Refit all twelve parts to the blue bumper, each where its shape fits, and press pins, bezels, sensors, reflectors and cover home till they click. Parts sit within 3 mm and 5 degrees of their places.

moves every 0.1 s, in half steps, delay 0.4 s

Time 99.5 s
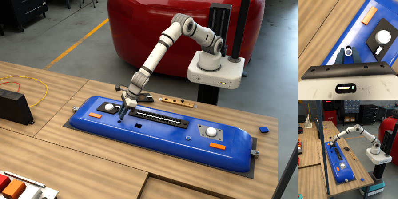C539 R454739513451585483470501595022e542644581

R500520502
R500520500
R500518500
R500518500
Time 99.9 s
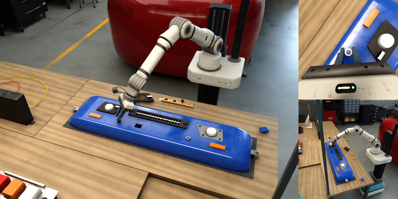C539 R453742512450585483470501595022e540647580

R502512500
hold
hold
R500514498
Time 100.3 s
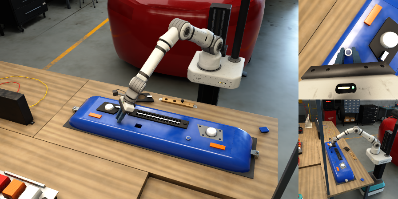C539 R453746512450585483470501595022e539649579

R500526500
R500536500
R500546500
R500546498
R500542498
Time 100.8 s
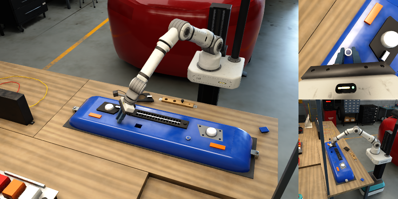C539 R453746512450585483470501595021e539649578

R500526498
R500506498
R500498498
R500492498
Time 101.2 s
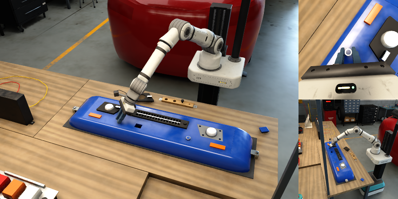C539 R453746512448584482470502595021e539650578

hold
R500490498
hold
hold
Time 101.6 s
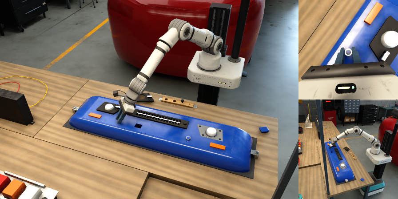C539 R453746512450585483470501595021e539649579

R500494498500500502519
R500498498
hold
R502498500502500500500
R502490502
R503478503500504500500
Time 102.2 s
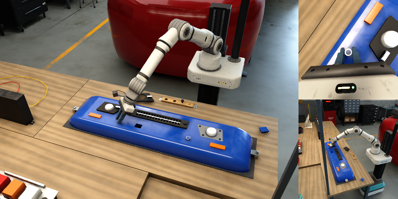C539 R453746512450585483470501595021e539649579

R520470513500514500500
R543468528500524502500
R570472545500530502500
R588480555500532502500
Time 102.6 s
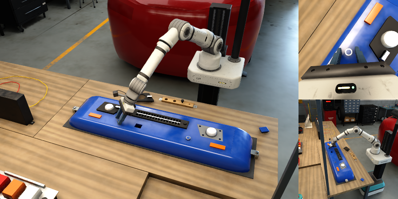C539 R453745512450585484470501595040e540648579

R597490559500532500500
R601496560502530500500
R601500562502528500500
R601502562502526500500
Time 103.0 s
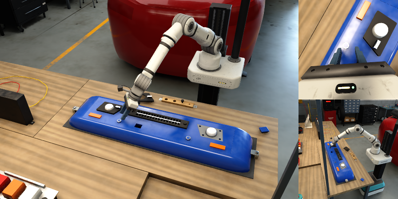C539 R463739518447585491486501599040e548638582

R599506562500526500500
R599508560500526500500
R601508562502524500500
R601510560502522500500
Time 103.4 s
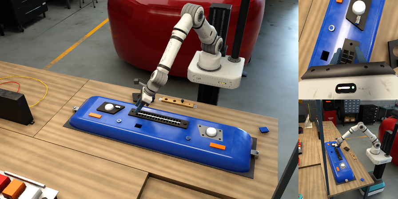C539 R483739530446584502506501600040e559628585

R601512560502522500500
R599514560502522500500
R599516560502520500500
R599518560502520500500
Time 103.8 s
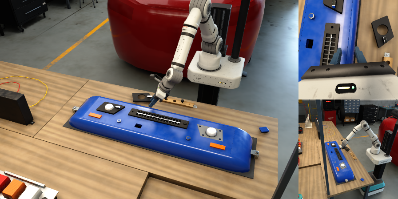C539 R503740542447584511522502597040e568621589

R600520558502518500500
R598522557502518500500
R590524554500516498500
R580524547500514498500
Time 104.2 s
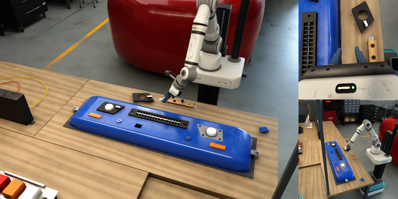C539 R523743554448583518536502593040e577617590

R560522534500510498500
R538516521
R518508510
R505502503500502500500
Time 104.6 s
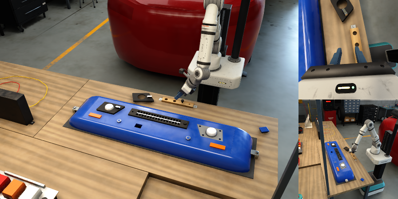C539 R543748566451583525547501588040e584616590

hold
hold
hold
R495504503
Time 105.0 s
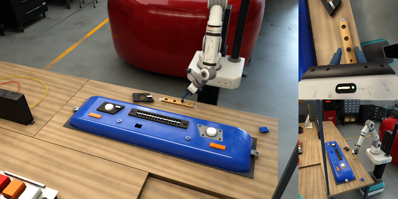C539 R549750568452583526549501587040e587616589

R491510504
R486522507
R486530507
R490534506
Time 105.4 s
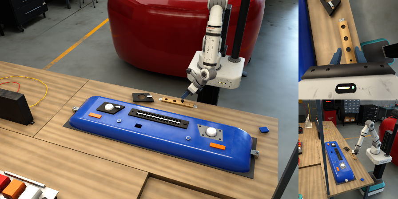C539 R549750568452583527550501587040e586616588

R495532503
R498524500
R500516498
R500508500
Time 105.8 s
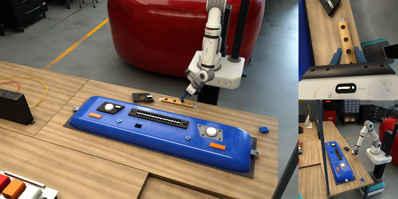C539 R546755570452583527550501587040e583620584

R500504500
hold
hold
hold
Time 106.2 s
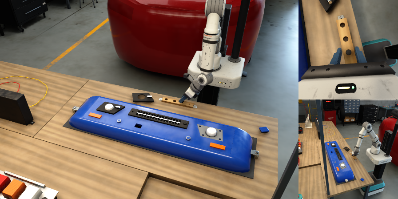C539 R546760570452583527550501587040e582622581

R500498500500500500467
hold
hold
hold
hold
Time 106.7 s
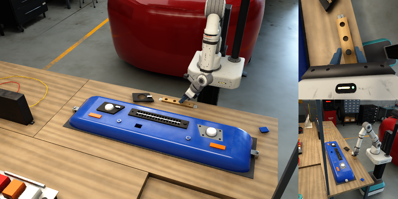C539 R546760570452583527550501587040e582622581

hold
hold
hold
R500494502
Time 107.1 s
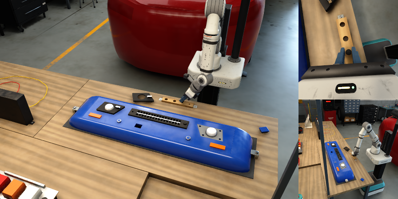C539 R546760569452583527550501587017e582622581

R500480502
R491464496500494500500
R476452486500484500500
R451446472500474500500
R424446456500468500500
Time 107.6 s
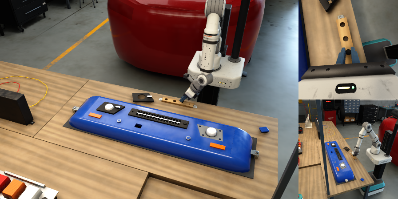C539 R545758570452583527550501587016e583621582

R403452447500468500500
R396458443500468502500
R396464441500468502500
R396466441500466502500
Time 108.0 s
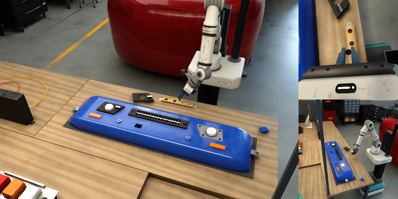C539 R537748565448583519536501593016e581615591

R395470439500466500500
R393474439500466500500
R395478439500466502500
R395482439500466502500
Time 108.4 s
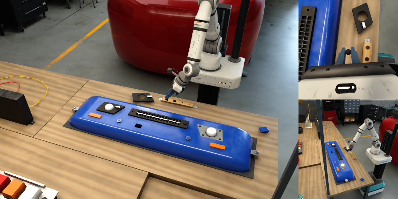C539 R516740553445583507514501599016e574615595

R397484439498466502500
R402490443498468500500
R420496453498472500500
R446500467500480500500
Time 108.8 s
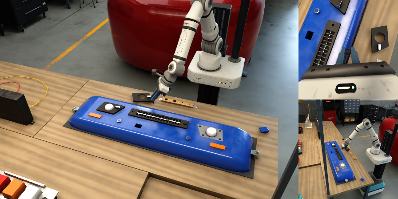C539 R492735540444583493488500599016e565618595

R471500481500488502500
R490500491
hold
hold
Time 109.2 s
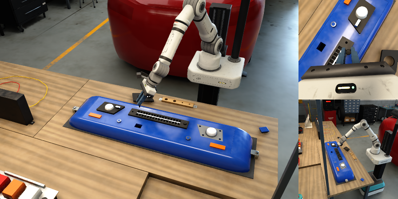C539 R478734532446583484473501596016e557624593

hold
R490502498
R479506495
R473510494
R475512492
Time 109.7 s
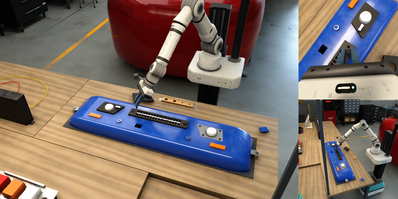C539 R477734531446582483471500596016e556624592

R483510494
R489510495
R496510499
R500508500
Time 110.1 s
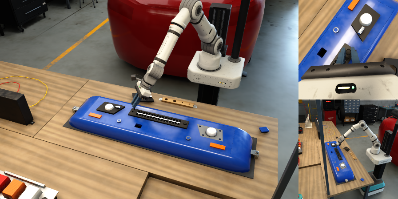C539 R472736530446582483471500596016e553627591

R502510500
R500512500
hold
hold
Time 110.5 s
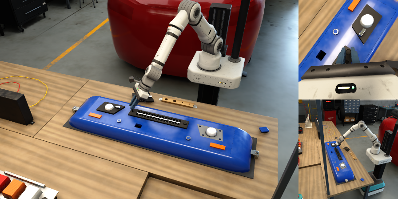C539 R471738530446582483471500596016e552628590

hold
hold
hold
R500510500
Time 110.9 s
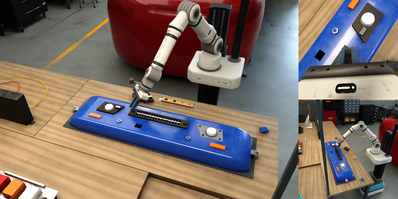C539 R471739530446582483471500596016e551629589

R500520500
R500526500
R500530502
R500532502
R500536502
R500542502
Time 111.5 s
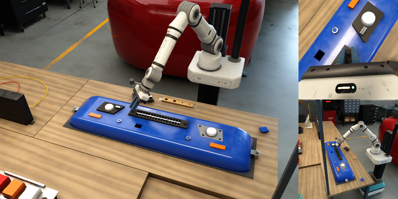C539 R471741529445582483471501596016e550630588

R500542502
R502536500
R500534500
R500520500
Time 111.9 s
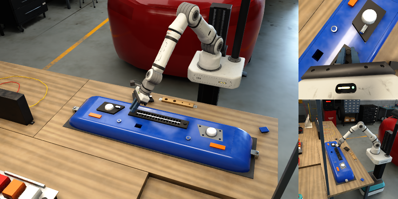C539 R471744529445581482470501596016e549632588

R500506500
R500500500
R500496500
R500494500
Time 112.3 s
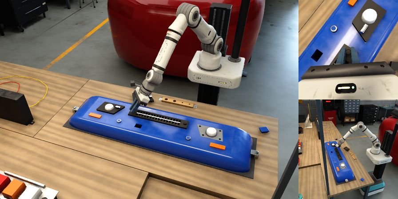C539 R471744529445581482471501596016e549632587

hold
hold
R500496500500498500540
R500498500500498500540
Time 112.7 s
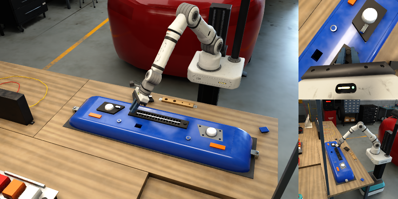C539 R471744529446582483471501596016e549632588

R502498500500500500540
R502500502500500500540
R502490502500500500540
R502478509500502500540
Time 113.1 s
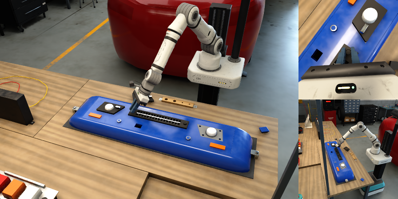C539 R470744529446583482470501595020e549631588

R510476537500508500540
R519486570500512500532
R524498600500516500500
R528504611500518500500
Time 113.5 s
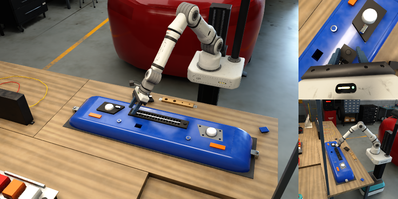C539 R471742530446583483470501596056e550630589

R531512616500520500500
R531516616500520500500
R529522613500522500500
R528528611502522500500
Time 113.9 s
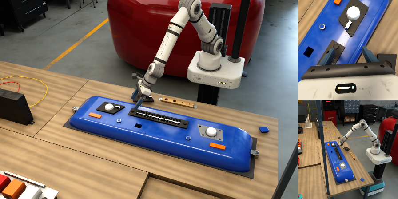C539 R475740547445582488480501598088e553623597

R526534602502522500500
R525536590500518500500
R518530566500514500500
R511522540500510498500
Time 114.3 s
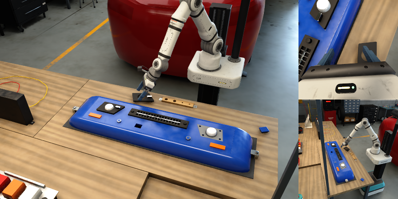C539 R481745570444582496494501600088e555619604

R504512517
hold
hold
hold
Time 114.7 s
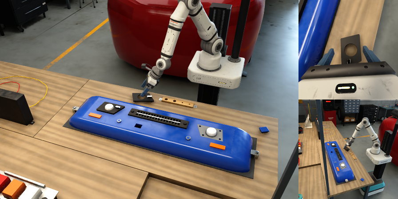C539 R485751584444583501504501600088e552619607

hold
R496506499500500500514
R492514500
R485528501
R484536500
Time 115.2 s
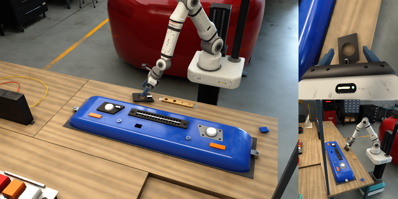C539 R485751585444583502505501600088e552619607

R488540499
R492536498
R498528500
R500520500
